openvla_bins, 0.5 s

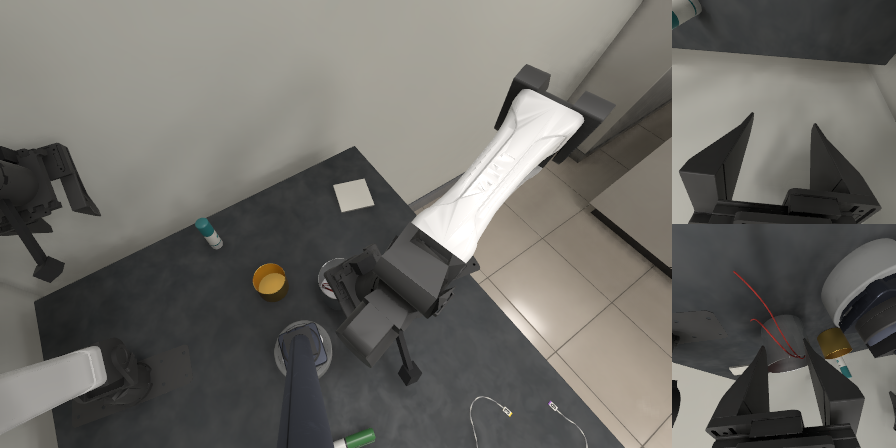R 41 142 559, -37 9 93, -82 45 -37, 49. L -442 -6 529, -15 6 99, -92 35 -16, 75. Camera 628, 0 -50 -87

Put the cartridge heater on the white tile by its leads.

127 131 133 128 128 128 165 128 128 128 128 128 128 255
